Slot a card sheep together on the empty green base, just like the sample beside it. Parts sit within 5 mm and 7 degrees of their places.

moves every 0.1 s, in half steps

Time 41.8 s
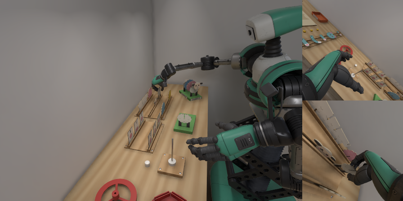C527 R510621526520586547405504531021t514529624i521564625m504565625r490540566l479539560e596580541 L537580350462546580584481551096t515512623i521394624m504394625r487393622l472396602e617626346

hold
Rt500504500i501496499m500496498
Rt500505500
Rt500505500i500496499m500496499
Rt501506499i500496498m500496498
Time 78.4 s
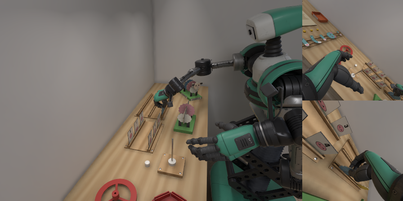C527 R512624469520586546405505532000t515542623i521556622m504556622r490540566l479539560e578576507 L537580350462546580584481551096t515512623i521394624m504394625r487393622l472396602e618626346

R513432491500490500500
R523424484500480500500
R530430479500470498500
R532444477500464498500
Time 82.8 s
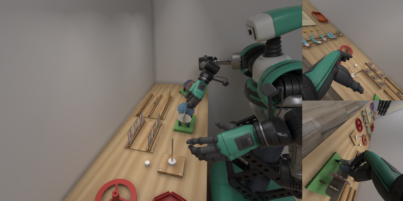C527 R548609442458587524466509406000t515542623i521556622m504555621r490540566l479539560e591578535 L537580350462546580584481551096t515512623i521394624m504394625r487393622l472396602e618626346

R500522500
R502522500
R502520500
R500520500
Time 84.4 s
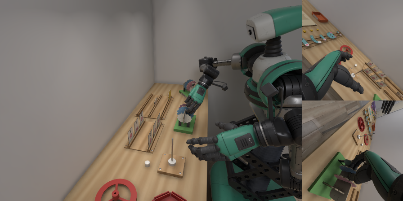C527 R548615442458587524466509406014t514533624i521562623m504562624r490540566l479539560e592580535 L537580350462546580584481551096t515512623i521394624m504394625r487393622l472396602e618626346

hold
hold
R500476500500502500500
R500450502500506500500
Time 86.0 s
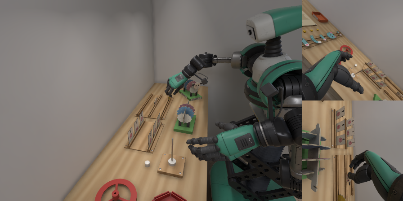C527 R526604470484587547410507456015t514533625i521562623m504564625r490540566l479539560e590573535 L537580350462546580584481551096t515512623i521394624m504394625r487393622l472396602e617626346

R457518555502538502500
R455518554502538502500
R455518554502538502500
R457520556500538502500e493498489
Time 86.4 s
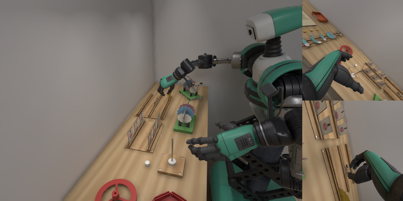C527 R518608480495587550402507480015t514533625i521562623m504564625r490540566l479539560e589574533 L537580350462546580584481551096t515512623i521394624m504394625r487393622l472396602e617626346

R457520556500538502500
R455518556502538502500
R457520555502536502500
R457522553502536502500
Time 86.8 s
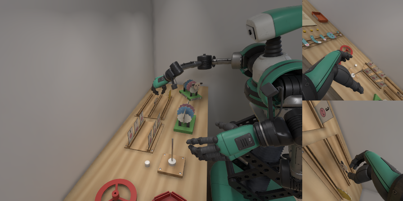C527 R509613493510586550401506510015t514533625i521562623m504564625r490540566l479539560e587575530 L537580350462546580584481551096t515512623i521394624m504394625r487393622l472396602e618626346

R462524549502534502500
R468526541502530502500
R477530528502522502500
R486530517500516502500
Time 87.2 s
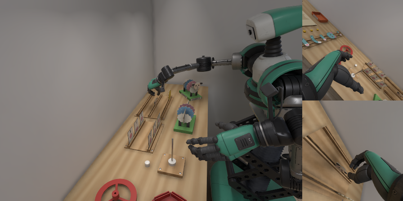C527 R503619501519586547405505530015t514533625i521562623m504564625r490540566l479539560e584576525 L537580350462546580584481551096t515512623i521394624m504394625r487393622l472396602e618626346

R495520506
hold
hold
R500498500
R500502502
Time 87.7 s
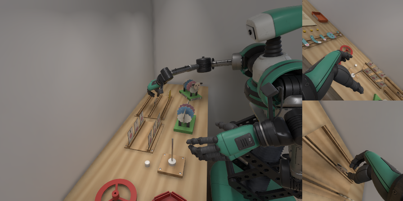C527 R503620501520586547405504532015t514533625i521562623m504564625r490540566l479539560e584577524 L537580350462546580584481551096t515512623i521394624m504394625r487393622l472396602e618626346

R500518502
R502536504502500498500
R502544504
R500538502500500500500e502510500
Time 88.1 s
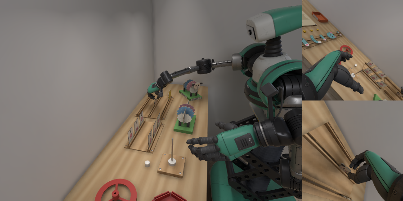C527 R503626502520586548405505532015t514533625i521562623m504564625r490540566l479539560e584580523 L537580350462546580584481551096t515512623i521394624m504394625r487393622l472396602e618626346

R500524500
R500508500
hold
hold
Rt500505499i501498500m500498500
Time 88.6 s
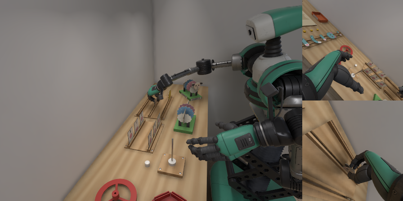C527 R503630502520586547405505532015t514533625i521562623m504564625r490540566l479539560e584581523 L537580350462546580584481551096t515512623i521394624m504394625r487393622l472396602e617626346

Rt501508498m500496498
Rt501508498i500497499m500496498
Rt501507498i500497499m500496498
Rt501506499i500497499m500496498
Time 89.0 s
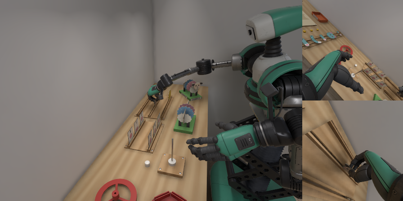C527 R503630502520586547405505532003t515542623i522559623m504560623r490540566l479539560e584581523 L537580350462546580584481551096t515512623i521394624m504394625r487393622l472396602e617626346

Rt501505499m500496498
Rt501505499i499498500m500496498
Rt501507498
Rt501508497
Rt501509496
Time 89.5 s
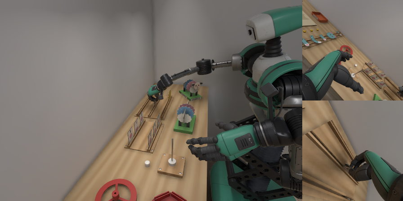C527 R503630502520586547405505532000t516544623i521558623m504558622r490540566l479539560e584581523 L537580350462546580584481551096t515512623i521394624m504394625r487393622l472396602e617626346

Rt501509496
Rt501509496
R502496500
R504476498500498500500
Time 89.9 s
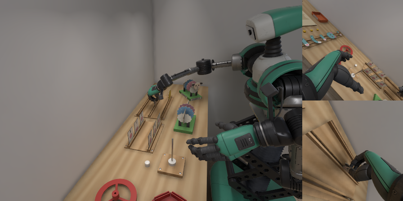C527 R503629502520586547405505532000t515544622i521558623m504558622r490540566l479539560e584581523 L537580350462546580584481551096t515512623i521394624m504394625r487393622l472396602e617626346

R509456493500494500500
R521446484500484500500
R536450475500472500500
R545456472500464500500
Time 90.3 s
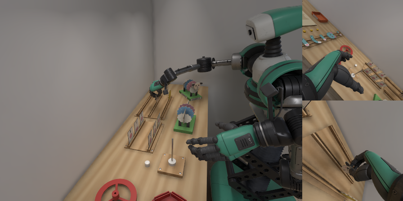C527 R506621500516586549403505524000t516545622i521560623m504558622r490540566l479539560e586578529 L537580350462546580584481551096t515512623i521394624m504394625r487393622l472396602e617626346

R547462472500460500500
R545466470500460498500e526484542
R547468468500462498500
R547468468500462498500
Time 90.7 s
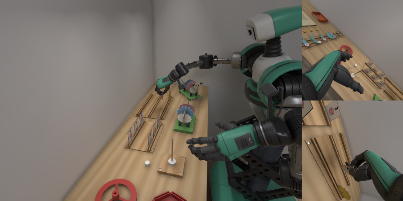C527 R516612493500586552400505492000t516545622i521560623m504558622r490540566l479539560e592575538 L537580350462546580584481551096t515512623i521394624m504394625r487393622l472396602e617626346

R549470468498462498500
R549470470498462498500
R547472470500462500500
R547470470500462500500
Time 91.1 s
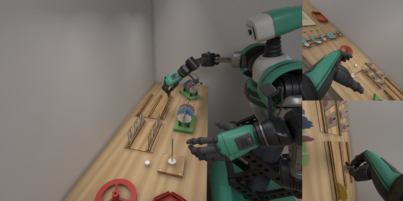C527 R524607487488586550405505468000t516545622i521560623m504558622r490540566l479539560e597574544 L537580350462546580584481551096t515512623i521394624m504394625r487393622l472396602e617626346

R549472468500462498500
R547470470500460498500e524484524
R547470470500460498500
R547470470498462498500
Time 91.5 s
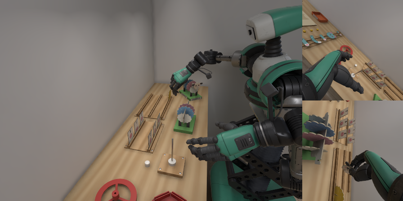C527 R535600480473586544420505440000t516545622i521560623m504558622r490540566l479539560e602571549 L537580350462546580584481551096t515512623i521394624m504394625r487393622l472396602e617626346

R549472470498462498500
R547472472500462500500
R547472470500462500500
R549478470500462498500
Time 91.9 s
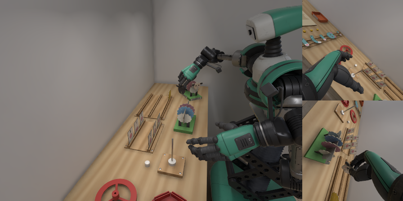C527 R544594473462586534440505420000t516545622i521560623m504558622r490540566l479539560e607570553 L537580350462546580584481551096t515512623i521394624m504394625r487393622l472396602e617626346

R549488470500462498500
R540508475500464500500
R527526484500470500500
R513534493498476498500
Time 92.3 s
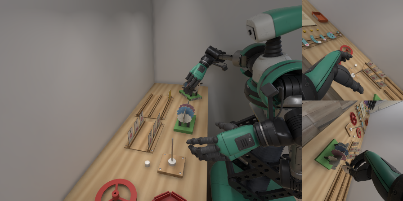C527 R552595468455586524462506408000t516545622i521560623m504558622r490540566l479539560e611571555 L537580350462546580584481551096t515512623i521394624m504394625r487393622l472396602e617626346

R504534498498482498500
R500522502
hold
R500500500500500500500
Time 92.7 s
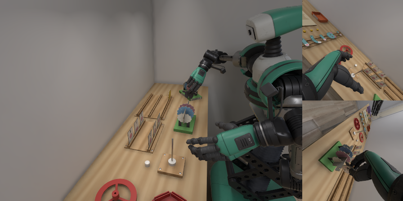C527 R553600467454586520469505405000t516545622i521560623m504558622r490540566l479539560e613573556 L537580350462546580584481551096t515512623i521394624m504394625r487393622l472396602e617626346

hold
hold
R500502502496494498500
R499504506492488495500
R497506508491486493500e523498512
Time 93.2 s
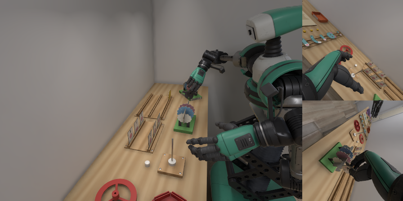C527 R553600467454588516473503404000t516545622i521560623m504558622r490540566l479539560e615574557 L537580350462546580584481551096t515512623i521394624m504394625r487393622l472396602e617626346

R497506508490486495500
R498508504492492497500
R500514502
R500520500
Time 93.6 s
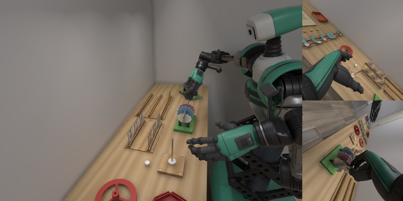C527 R552602468456589508479499402000t516545622i521560623m504558622r490540566l479539560e619574559 L537580350462546580584481551096t515512623i521394624m504394625r487393622l472396602e618626346

R502522500
R502520500
R500516500
R500512500
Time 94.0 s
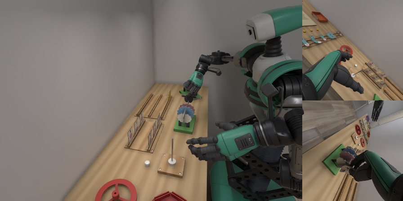C527 R553607468456589508479499402000t516545622i521560623m504558622r490540566l479539560e620576559 L537580350462546580584481551096t515512623i521394624m504394625r487393622l472396602e618626346

R500510500
R500510500
R500510500
R502508500
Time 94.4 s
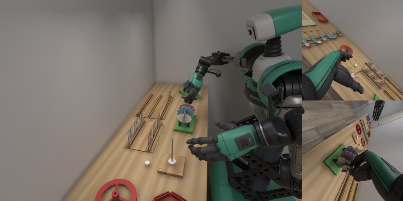C527 R552609468456589508479499402000t516545622i521560623m504558622r490540566l479539560e620577559 L537580350462546580584481551096t515512623i521394624m504394625r487393622l472396602e618626346

hold
hold
hold
Rt500496501i499502500m500502500
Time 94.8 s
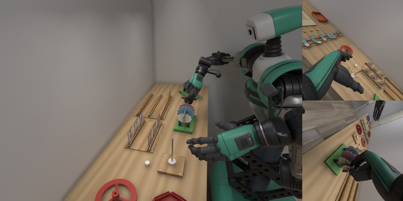C527 R553609468456589508479499402000t516545622i521560623m504558622r490540566l479539560e620577559 L537580350462546580584481551096t515512623i521394624m504394625r487393622l472396602e618626346

Rt501496500m501502500
Ri499502500
Rt500496500i500502500m500502500
Rt498493501i501503500m500503501
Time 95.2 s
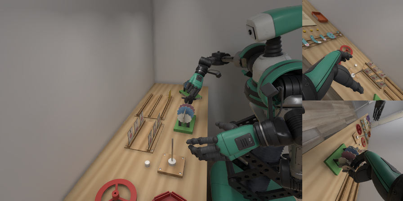C527 R553609468456589508479499402005t516541622i520562624m504560622r490540566l479539560e620577559 L537580350462546580584481551096t515512623i521394624m504394625r487393622l472396602e618626346

Rt498493502i501503501m500504502
Rt498492501i500500501
Rt498493501
Rm500500501
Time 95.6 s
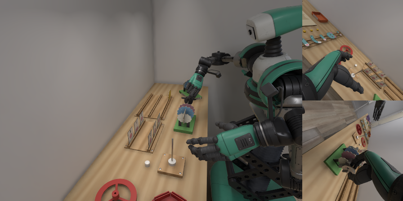C527 R553609468456589508479499402017t514531624i521564624m504564624r490540566l479539560e620577559 L537580350462546580584481551096t515512623i521394624m504394625r487393622l472396602e618626346

Ri500500501
Rm500500501
Ri500501501m500501501
R500496500t502497500i503504500m502504501
R500480500t502492500i503508500m502508500
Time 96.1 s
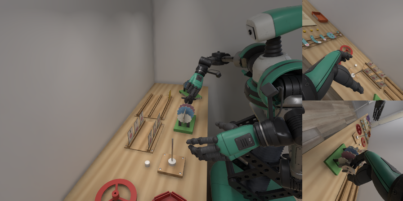C527 R553609468456589508479499402024t514527624i522566626m505567625r490540566l479539560e620577559 L537580350462546580584481551096t515512623i521394624m504394625r487393622l472396602e618626346

R500458498
R503434492
R508418483
R519416464
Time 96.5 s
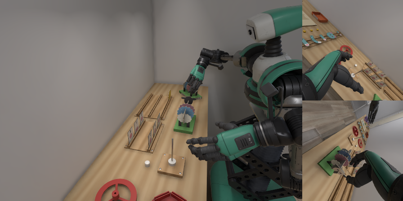C527 R554595466456589508479499402036t515521624i524572626m506572625r490540566l479539560e616573558 L537580350462546580584481551096t515512623i521394624m504394625r487393622l472396602e618626346

R529426444e446462473
R532442436
R529458440
R524470452
